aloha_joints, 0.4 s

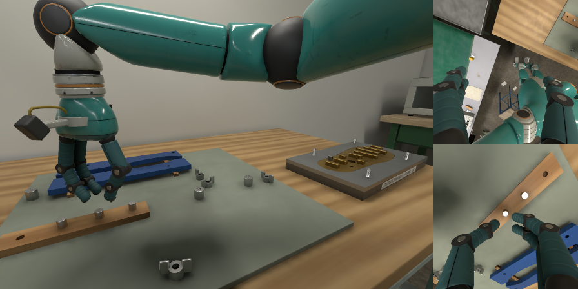R joints 77 45 -55 87 76 -97 25, 519 -152 906, 0 -1 -100, 87 49 0, 20, tips 0 -19 146, 12 18 147, -12 18 146. L joints 169 87 -119 93 -48 115 -52, 327 330 1317, 0 0 -100, 0 -100 0, 126, tips 0 75 145, 12 -74 147, -12 -74 147. Torso joints 471. Base. Head -46 16. Camera 173 -67 1069, 67 -69 -28, -72 -70 0
[2.956, 1.515, -2.069, 1.629, -0.833, 2.013, -0.913, 1.00, 0.000, 0.075, 0.145, 0.012, -0.074, 0.147, -0.012, -0.074, 0.147, 1.341, 0.783, -0.959, 1.527, 1.333, -1.699, 0.437, 0.16, 0.000, -0.019, 0.146, 0.012, 0.018, 0.147, -0.012, 0.018, 0.146, 0.471, 0.000, 0.000, 0.000, -0.799, 0.280]

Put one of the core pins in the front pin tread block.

[2.957, 1.515, -2.069, 1.629, -0.833, 2.013, -0.913, 1.00, 0.000, 0.075, 0.145, 0.012, -0.074, 0.147, -0.012, -0.074, 0.147, 1.305, 0.766, -0.977, 1.510, 1.297, -1.658, 0.425, 0.16, 0.000, -0.019, 0.145, 0.012, 0.018, 0.147, -0.012, 0.018, 0.146, 0.471, 0.000, 0.000, 0.000, -0.799, 0.280]
